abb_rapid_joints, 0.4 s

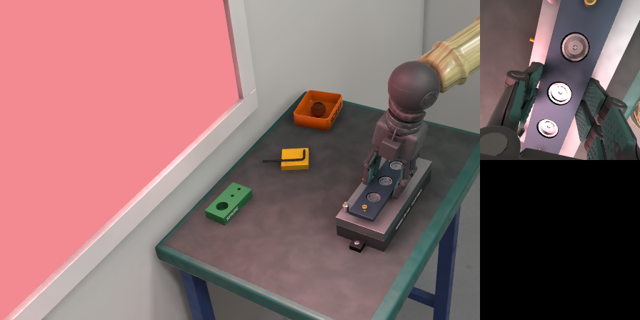R joints 123 29 68 110 105 72 -26, 698 -1 877, 21 4 -98, -96 -19 -21, 50. Torso joints 402. Camera 120 808 1746, 61 -48 -62, -69 -71 -13
MoveAbsJ [123.0,29.5,68.2,109.8,104.6,71.6,-26.5], vmax, fine, tool0;
g_MoveTo 50.2;
Set_torso [402.3];

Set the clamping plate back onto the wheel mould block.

g_MoveTo 40.4;
